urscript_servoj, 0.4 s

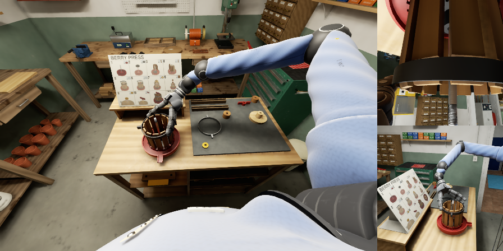R joints 98 39 -112 113 -25 37 -28, 606 67 1041, -40 74 -54, -89 -46 2, 152, tips 0 -72 185, 15 107 169, -15 119 160. Torso joints 727. Base. Head -10 50. Camera 133 -19 1538, 63 -11 -77, -18 -98 0
servoj([1.7152, 0.6855, -1.9563, 1.9653, -0.4441, 0.6408, -0.4944])
rq_move(0)
set_thumb([0.000, -0.072, 0.185])
set_index([0.015, 0.107, 0.169])
set_middle([-0.015, 0.119, 0.160])
set_torso([0.727])
set_base([0.000, 0.000, 0.0000])
set_head([-0.1817, 0.8697])

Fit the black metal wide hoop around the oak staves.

servoj([1.6864, 0.6959, -1.9539, 1.9540, -0.4199, 0.6563, -0.5131])
rq_move(8)
set_thumb([0.000, -0.052, 0.188])
set_index([0.015, 0.080, 0.182])
set_base([0.000, 0.000, 0.0004])
